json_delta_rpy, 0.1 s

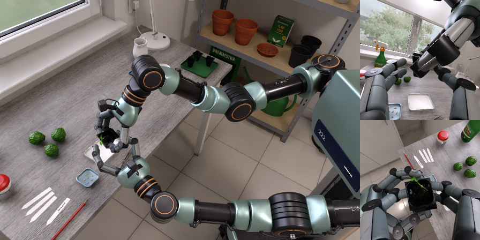R 783 -135 219, 49 19 -85, 37 -93 0, 29, tips 0 -23 130, 12 23 131, -12 22 131. L 776 -135 214, 53 -83 17, -85 -49 20, 55, tips 0 37 146, 12 -35 147, -12 -36 147. Camera 769 394 860, -23 -66 -71, -97 22 12

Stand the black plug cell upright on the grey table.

{"right": {"grip": 0.11}, "left": {"position": {"x": -2.0, "y": 3.4, "z": 0.1}}}
